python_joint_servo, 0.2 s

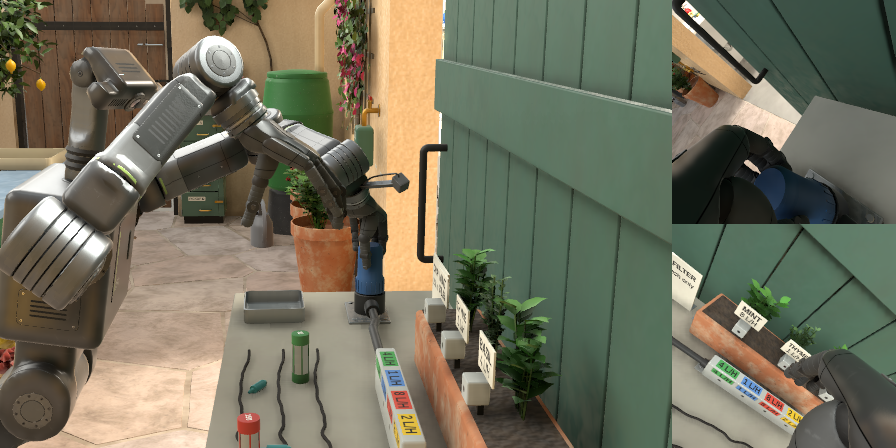R joints 152 71 -93 112 -81 100 -139, 395 -334 296, 0 0 -100, 100 0 0, 96, tips 15 -12 123, 21 106 124, 4 106 125, -13 107 122, -28 104 102. L joints 121 16 -103 86 82 -108 124, 556 110 113, -1 0 -100, -48 -88 0, 40, tips 17 -20 124, 21 -75 126, 4 -75 125, -13 -66 122, -27 -70 109. Torso joints 187. Base. Camera 369 -1432 548, 8 97 -23, 100 -8 0
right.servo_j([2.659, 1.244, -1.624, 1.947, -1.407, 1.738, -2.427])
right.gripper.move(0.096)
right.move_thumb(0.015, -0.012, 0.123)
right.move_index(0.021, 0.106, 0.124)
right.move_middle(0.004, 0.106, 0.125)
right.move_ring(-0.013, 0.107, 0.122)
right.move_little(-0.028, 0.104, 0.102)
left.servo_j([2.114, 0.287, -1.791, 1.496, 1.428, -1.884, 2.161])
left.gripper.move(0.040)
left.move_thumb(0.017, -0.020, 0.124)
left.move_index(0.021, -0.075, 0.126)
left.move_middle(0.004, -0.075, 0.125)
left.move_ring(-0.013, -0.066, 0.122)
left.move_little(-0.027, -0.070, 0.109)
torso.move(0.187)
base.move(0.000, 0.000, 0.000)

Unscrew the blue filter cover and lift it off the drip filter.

right.servo_j([2.666, 1.239, -1.619, 1.943, -1.402, 1.745, -2.424])
left.servo_j([2.194, 0.123, -1.997, 1.211, 1.764, -1.954, 2.495])
left.gripper.move(0.024)
left.move_thumb(0.020, -0.062, 0.107)
left.move_index(0.020, -0.048, 0.118)
left.move_middle(0.005, -0.060, 0.121)
left.move_ring(-0.013, -0.067, 0.122)
torso.move(0.184)
